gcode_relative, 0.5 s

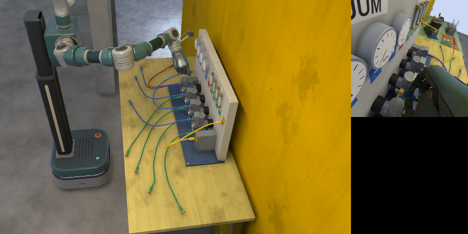R 690 -237 217, 36 2 -93, 5 -100 0, 1, tips 18 35 106, 18 57 108, 7 45 62, -10 43 55, -22 42 50. Base. Camera 345 -1707 1295, 14 72 -68, 99 -15 5

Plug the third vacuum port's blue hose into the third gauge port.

G91 G1 X24.6 Y-2.5 Z2.9 A-0.3 B-0.1 C-1.9 S0.3
M100 (thumb) 0.4 -0.1 -0.1
M100 (index) 0.5 -0.5 -0.5
